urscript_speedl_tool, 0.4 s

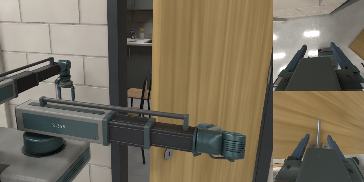R 241 454 907, -9 34 93, 27 91 -31, 60. L -439 610 1684, 0 100 0, 96 0 -28, 80. Camera 1540, 0 30 95, 100 0 0

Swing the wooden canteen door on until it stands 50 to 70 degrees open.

halt
